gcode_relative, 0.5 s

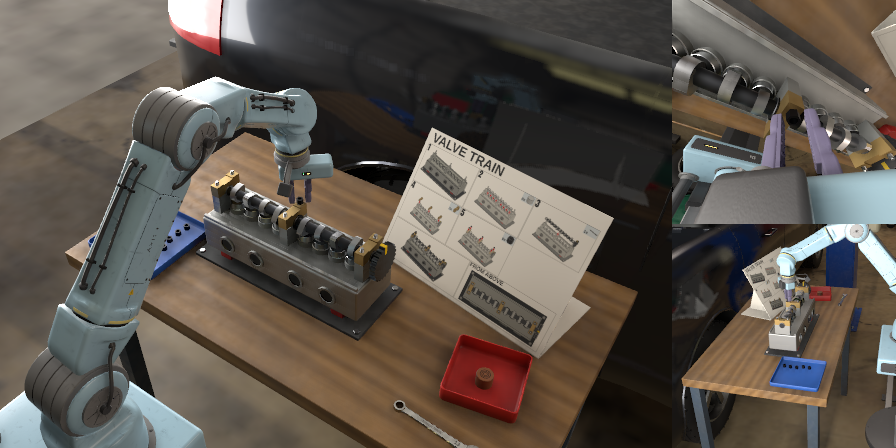R 617 25 195, 0 -1 -100, 66 -75 1, 21. Base. Camera -224 -666 1030, 63 44 -64, 57 -82 0

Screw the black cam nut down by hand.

G91 G1 X-2.5 Y-9.5 Z0.6 A0.3 B0.3 C57.3 S21.1
